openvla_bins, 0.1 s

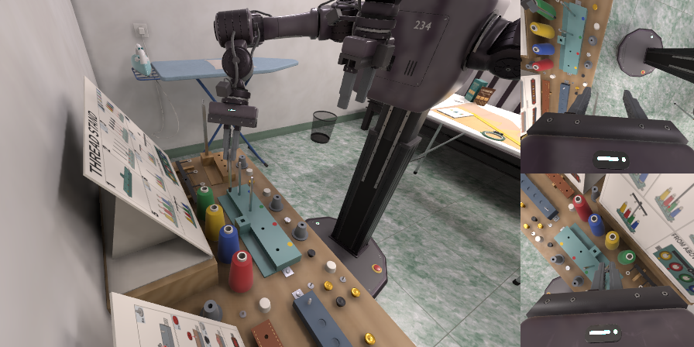R -75 -45 612, -12 97 21, -99 -14 7, 7. L 201 -161 542, -6 80 60, 76 -35 55, 60. Base. Camera 539, 7 -80 -60

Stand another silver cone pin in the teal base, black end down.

140 139 119 129 125 125 0 128 128 128 128 128 128 138 128 128 128
